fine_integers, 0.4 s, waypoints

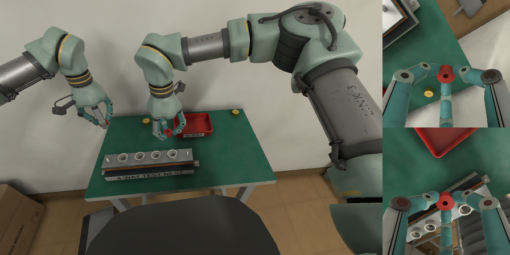R 470 13 111, 0 0 -100, -92 -38 0, 23, tips 0 -21 147, 17 9 146, -16 9 146. L 549 231 109, 0 0 -100, 6 100 0, 23, tips 0 20 146, 17 -9 146, -17 -10 146. Base. Camera 106 -10 503, 68 -10 -72, -14 -99 0
47005,1315,11117,-26137,17430,-6,2302,0,-2078,14651,1699,877,14578,-1621,919,14594,54893,23070,10901,-965,-31361,24,2308,0,1958,14614,1727,-944,14640,-1667,-985,14625,0,0,0

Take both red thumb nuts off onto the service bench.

49518,3468,11123,-22688,21670,-64,787,0,-811,14098,680,-92,13978,-641,91,14059,57979,23690,6711,-984,-31400,2,811,0,868,14108,319,-90,13912,-340,-348,13996,6,-2,-2
